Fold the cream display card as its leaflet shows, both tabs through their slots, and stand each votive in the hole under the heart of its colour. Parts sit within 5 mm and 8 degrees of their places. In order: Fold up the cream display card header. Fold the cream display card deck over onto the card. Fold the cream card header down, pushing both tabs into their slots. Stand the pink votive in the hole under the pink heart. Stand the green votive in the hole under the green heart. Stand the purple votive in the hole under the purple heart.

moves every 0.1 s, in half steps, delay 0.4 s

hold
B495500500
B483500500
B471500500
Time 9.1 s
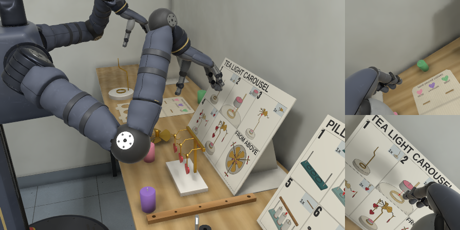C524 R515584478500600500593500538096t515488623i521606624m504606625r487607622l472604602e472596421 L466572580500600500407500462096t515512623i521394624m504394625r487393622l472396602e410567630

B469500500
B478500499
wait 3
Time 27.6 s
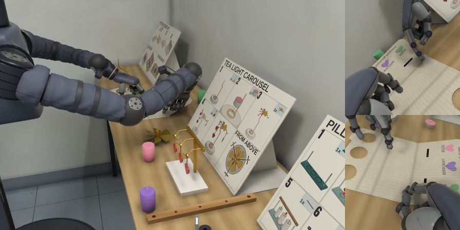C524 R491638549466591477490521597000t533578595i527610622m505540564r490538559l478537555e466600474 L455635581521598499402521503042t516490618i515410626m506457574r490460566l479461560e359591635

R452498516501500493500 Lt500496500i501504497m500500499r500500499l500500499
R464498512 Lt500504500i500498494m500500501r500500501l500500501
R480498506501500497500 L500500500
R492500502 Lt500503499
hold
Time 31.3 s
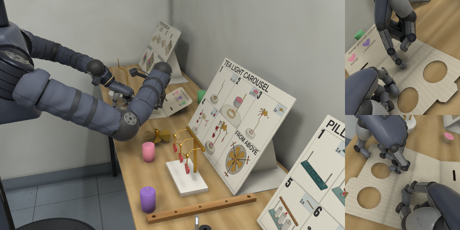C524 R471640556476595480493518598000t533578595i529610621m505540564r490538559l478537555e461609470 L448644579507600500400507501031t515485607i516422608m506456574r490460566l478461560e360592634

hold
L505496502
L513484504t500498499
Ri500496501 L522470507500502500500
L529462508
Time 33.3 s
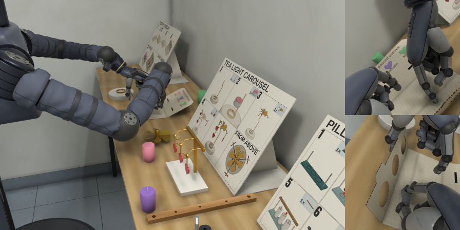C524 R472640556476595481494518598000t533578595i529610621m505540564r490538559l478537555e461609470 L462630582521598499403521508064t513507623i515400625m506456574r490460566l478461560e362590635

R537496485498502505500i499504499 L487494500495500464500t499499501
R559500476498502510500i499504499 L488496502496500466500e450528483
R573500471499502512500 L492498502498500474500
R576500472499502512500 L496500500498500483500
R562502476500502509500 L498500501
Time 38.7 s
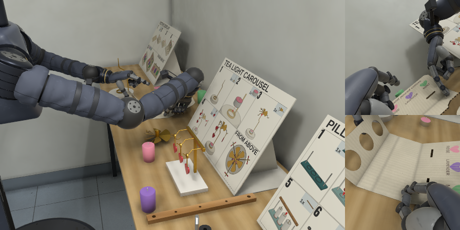C524 R493641547463591481494518598000t533578595i528610622m505541564r490538559l478537555e465600473 L462625583567573488428569513072t516513623i515394624m506456574r490460566l478461560e342597631

L513504502
Ri496500500 L505502502
Ri496501500
Lt500498500
Ri496501501
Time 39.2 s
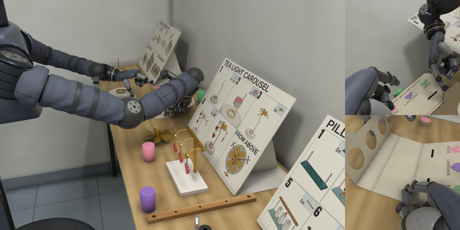C524 R493641547463591481494518598000t533578595i528610620m505540564r490538559l478537555e465600473 L468625584564576488425565514073t515513622i515394624m506456574r490460566l478461560e350595633

Ri496500501 Lt500498500
Ri496499501 L504502500t500497500
Lt500495501
hold
hold
Lt501497501
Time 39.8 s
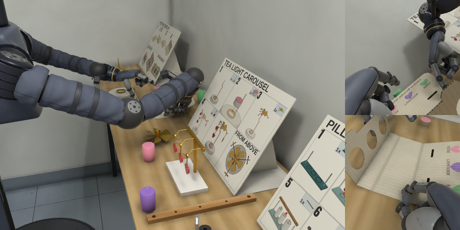C524 R493641547463591481494518598000t533578595i529610621m505541564r490538559l478537555e465600473 L468625584564576488425565514071t515512622i515394624m506456574r490460566l478461560e350595633

hold
hold
hold
hold
hold
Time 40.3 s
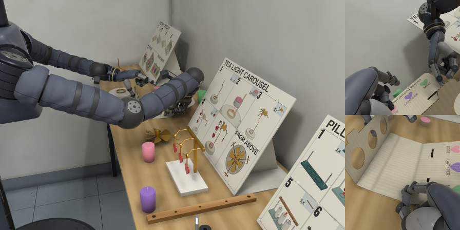C524 R493641547463591481494518598000t533578595i529610621m505541564r490538559l478537555e465600473 L468625584564576488425565514069t515509623i515394624m506456574r490460566l478461560e350595633

Lt501498501
hold
hold
hold
Lt501499500
hold
Lt500499500
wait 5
Lt499499500
hold
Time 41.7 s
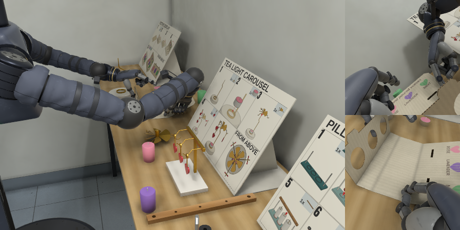C524 R493641547463591481494518598000t533578595i529610621m505540564r490538559l478537555e465600473 L468625584564576488425565514069t516509623i515394624m506456574r490460566l478461560e350595633

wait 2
Lt500499500
L504502503
Ri496499500 L511504503500502504500
L517506507500504509500
L522508507502502512500
L521510505503500514500t499499500
L517510502504500512500
L513510504504500512500
L517506502502500512500
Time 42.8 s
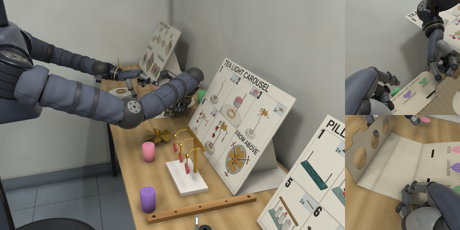C524 R493641547463591481494518598000t533578595i529610621m505540564r490538559l478537555e465600473 L470626584560579488423562516068t516509623i515394624m506456574r490460566l478461560e353593634

L523500501503500514500
Ri497498501 L525498500504500516500
L526498502504500521500e548458502
L523500501504500521500e546458501
L519500501504500516500e533472498
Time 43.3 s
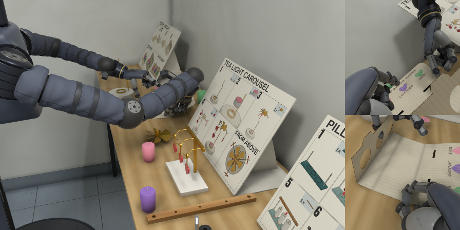C524 R493641547463591481494518598000t533578595i528610621m505540564r490538559l478537555e465600473 L474627585549587491415550517069t516509623i515394624m506456574r490460566l478461560e363586636

L511502499e521482498
Ri497496502 L505502502499500503500e509490500
Ri498495502 Le502500499
Ri498494502
Ri498494502
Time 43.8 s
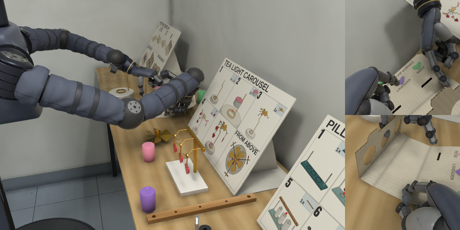C524 R494641547463591481494518598000t533578595i528612620m505540564r490538559l478537555e465600473 L479627585535593494409536519068t515509623i515394624m506456574r490460566l478461560e373577636

Ri498494503
Ri498493503
hold
Ri498494502 L500500500
Ri498494502
Ri498493502
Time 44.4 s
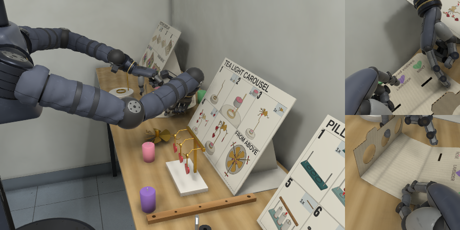C524 R494641547463591482495518598000t533578595i529612621m505540564r490538559l478537555e465600473 L479627585535593493408536519068t515509623i515394624m506456574r490460566l478461560e373577636

hold
Ri498492503
hold
hold
Ri498492503 Lt500499500
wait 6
Ri497491502
hold
hold
Ri498491503
Ri498490503
